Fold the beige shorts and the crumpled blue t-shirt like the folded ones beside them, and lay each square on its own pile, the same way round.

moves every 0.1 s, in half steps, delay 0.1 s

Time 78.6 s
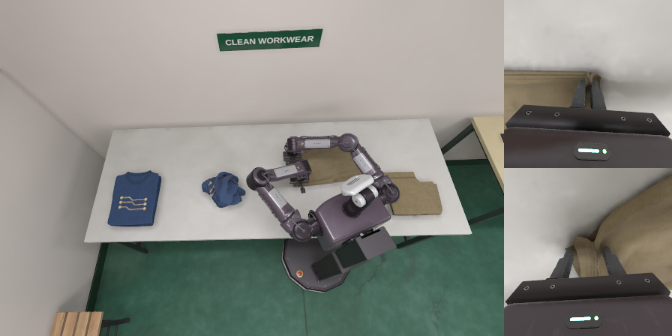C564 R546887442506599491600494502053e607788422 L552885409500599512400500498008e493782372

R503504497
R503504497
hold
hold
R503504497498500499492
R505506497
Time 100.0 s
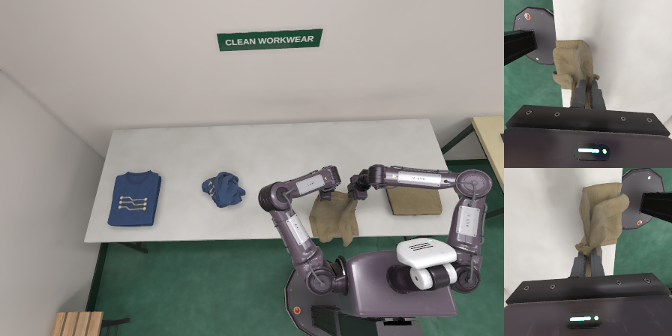C564 R605815363491600500501500400008e672712332 L571815363512599500499500600008e508710323

R500544534 L500544534e520534525
R501540533 L500540531
R502536528 L501536527e519536521
R502530525 L502530525e511540518
R500528521 L500526521
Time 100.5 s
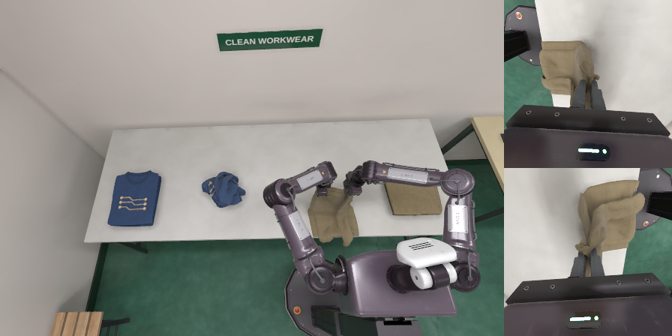C564 R605827373491600500501500400008e667720336 L571827373512599500499500600008e512720330

R500524518 L498524517
R503518515 L500518516
R502514510 L501514511
R502508507 L502510507
hold
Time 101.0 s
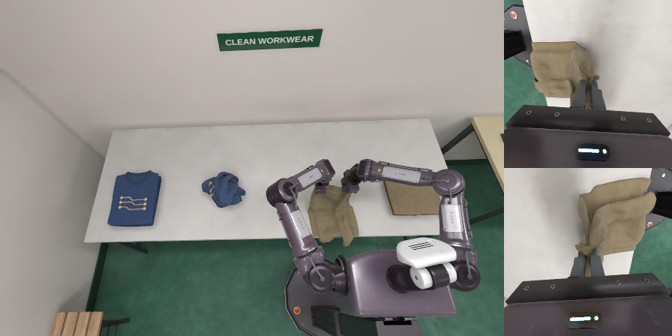C564 R605833378491600500501500400008e663725338 L571833378512599500499500600008e515726333

R501500498
hold
L500498497
hold
hold
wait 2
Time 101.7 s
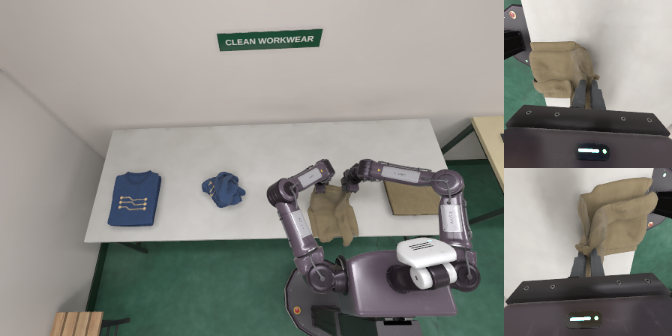C564 R605833379491600500501500400008e663725338 L571834378512599500499500600008e515727333

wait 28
B502500500
B507500500
B514500500
B521500500
B527500499
B532500499
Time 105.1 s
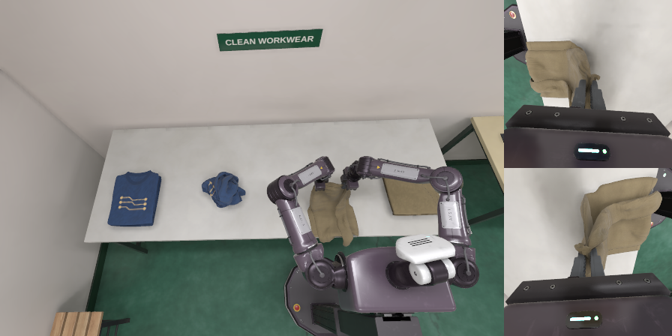C564 R605833384491600500501500400008e663726344 L571833383512599501499499600008e515727339

B536500500
B539500500
B541500499
B542500499
B542500499
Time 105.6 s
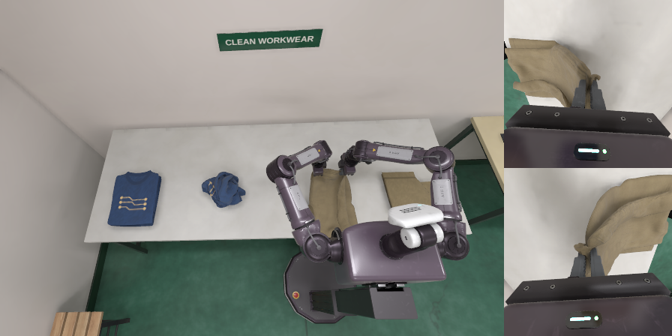C564 R605834405491600500501500400008e663725364 L572834405512599500499500600008e515727359

B541500500
B539500500
B536500499
B532500499
B527500500
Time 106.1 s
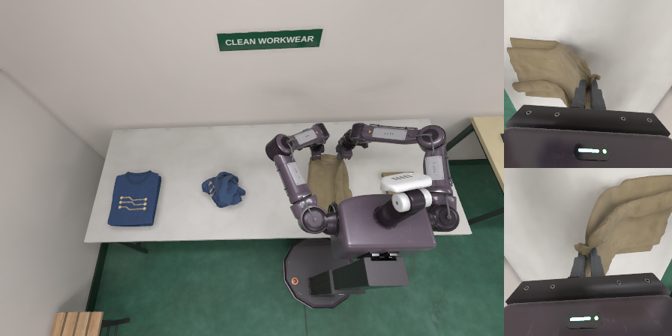C564 R605834427491600500501500400008e663725386 L572834427512599500500500600008e515727382

B522500500
B515500500
B509500500
hold
hold
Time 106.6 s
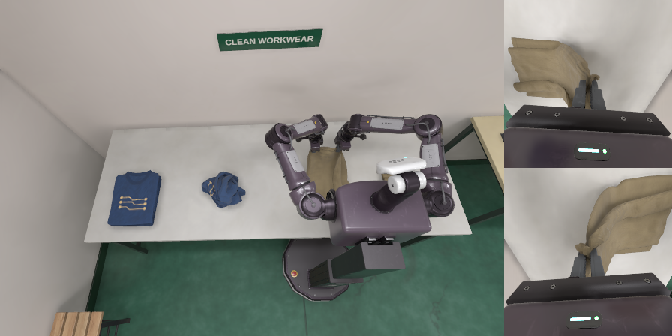C564 R606834438491600500501500400008e663725397 L572834438512599500500500600008e515727392

hold
hold
hold
hold
hold
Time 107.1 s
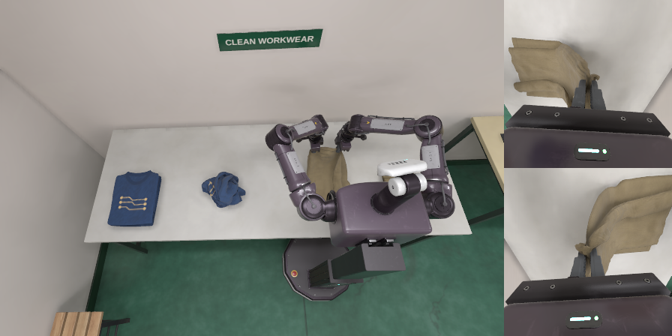C564 R606833438491600500501500400008e663725397 L572833438512599500500500600008e515727393

hold
hold
R501498496
Re505524504
Re513544506
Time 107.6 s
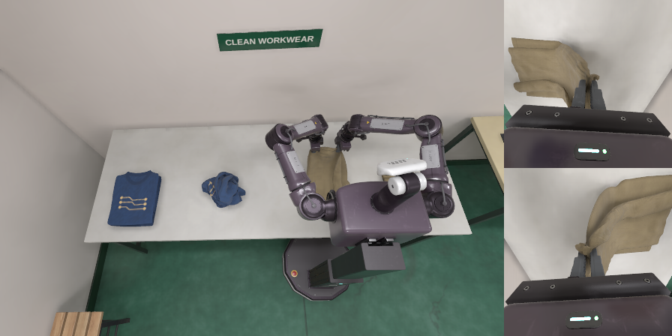C564 R606833438491600500501500400008e663725397 L572833438512599500500500600008e515727393

Re517544504
Re513544503
Re509546502
R501502498e503538503 L501502498
R500510503 L500510503
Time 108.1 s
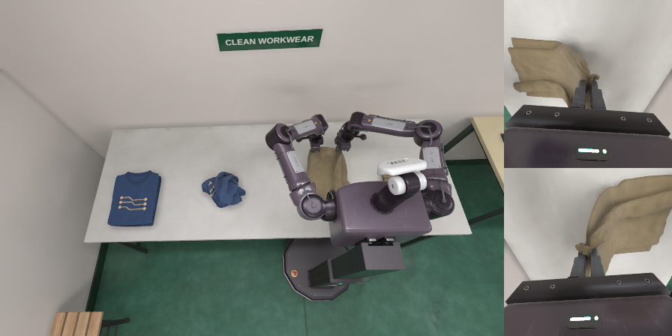C564 R606834438491600500500500400008e668737398 L572834438512599500500500600008e515727393

R499520510 L498520509
R498530514 L497532513
R498540517 L498540517
R498546517 L500546518e514550512
R498550517 L498550517e519552511
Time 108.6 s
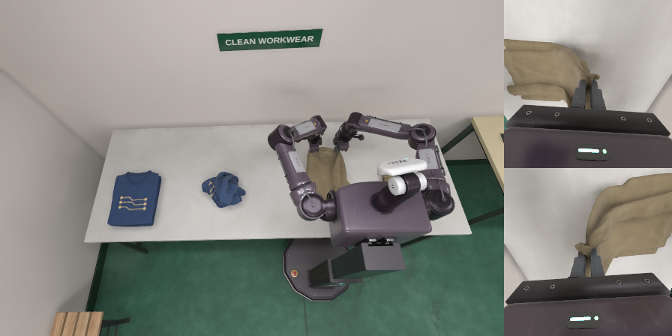C564 R605841442491600500501500400008e665743399 L571841442512599500500500600008e519732395

R498550517 L497552516
R501552514 L498552514500500500500
R502552513 L501552511
R501552511 L502552510e529554504
R501554508 L499554507
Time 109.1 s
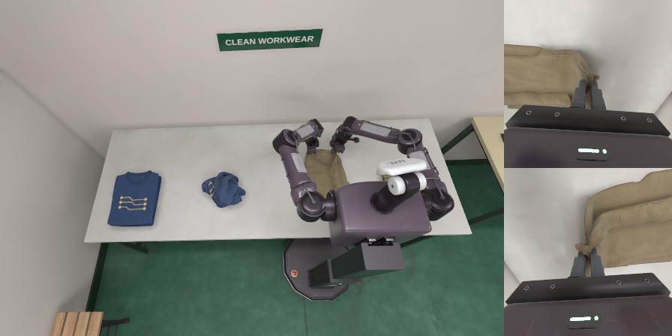C564 R605856447491600500501500400008e657752398 L571856447512599500500500600008e524744397

R500554506 L498556506
R502554504 L499554507
R502556504 L500554506
R503556505 L502554504
R505552504 L500550506e544558488
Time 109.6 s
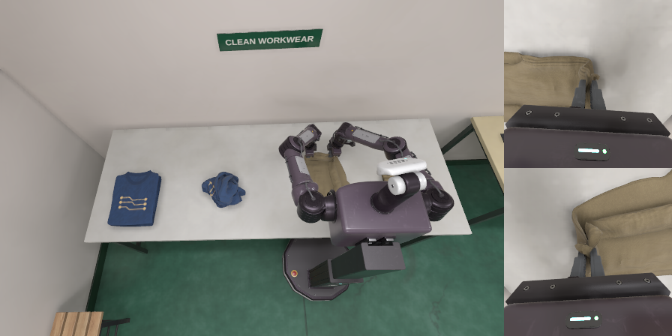C564 R605872450491600500501500400008e646764395 L571872450512599500500500600008e532757397

R504544501e426556455 L499542504
R502530501 L499536502
R500514500 L500524500
R504510495 L500516497
L500508497
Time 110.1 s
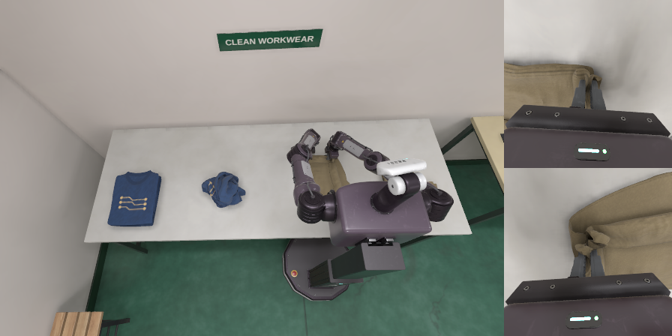C564 R604883452491600500501500400008e630776385 L571883452513599500500500600008e541768394

hold
R508502494500502500500
hold
R509502492
hold
hold
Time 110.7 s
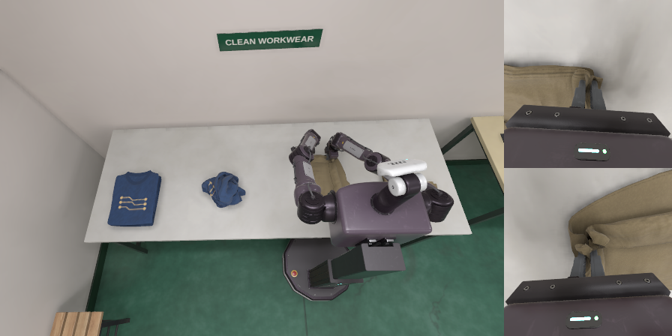C564 R604884452491600500501500400008e631776386 L571884452512599500499500600008e543770393

hold
hold
R511494494 L500492494
R512484495e517480517 L498482496
R512476495e524474524 L497474497
R511468496500500497500e521472521 L498470496
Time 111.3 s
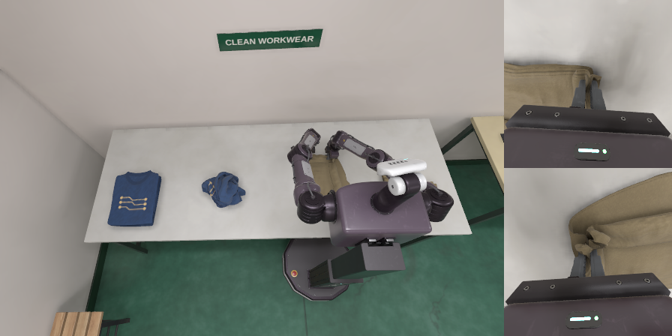C564 R605882452491600500501500400008e632774387 L571882452512599500500500600008e541768394

R510466495e517476517 L498470496
R508470494 L500472494
R507482492 L500482494
hold
hold
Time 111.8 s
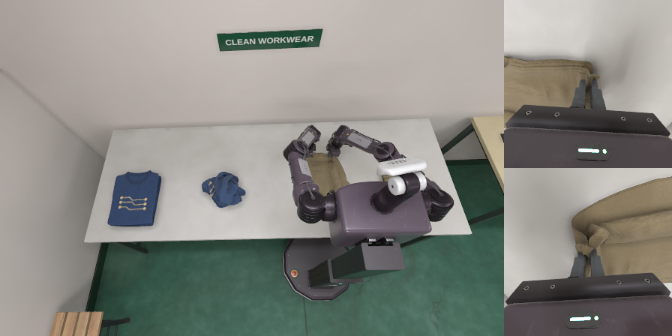C564 R605877453492600500501500400008e638767393 L571876452512599500500500600008e536763396

hold
L498498496
hold
R504494493e500504500 Le507504501
Re506504505
Re508506507 L498496496e499510502
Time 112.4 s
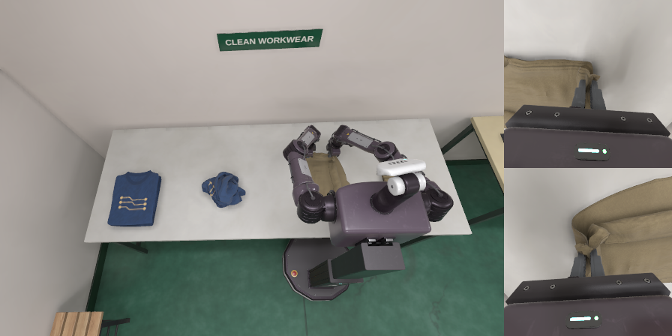C564 R605876453492600500501500400008e639767393 L571876452512599500500500600008e536763396

Re510508506 Le496512502
Re512508508 Le496512502
R505496494e510510506 Le495512503
Re510512506 Le495514503
Re510514506 Le495516503
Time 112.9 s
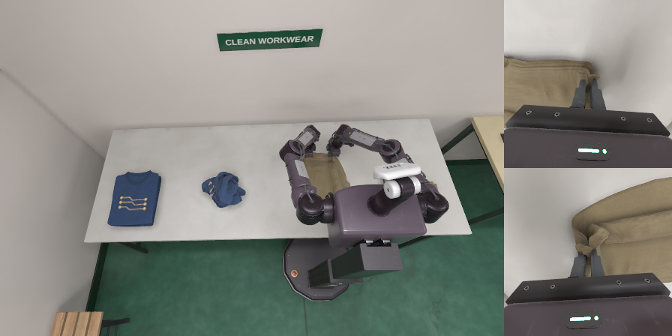C564 R605876453492600500501500400008e645768396 L571876452512599500500500600008e532764397

Re510514506 L500496497e495518503
Re510516506 Le495518503
Re509518505 Le493518502
Re507518504 Le496520502
Re506520502 Le496520502
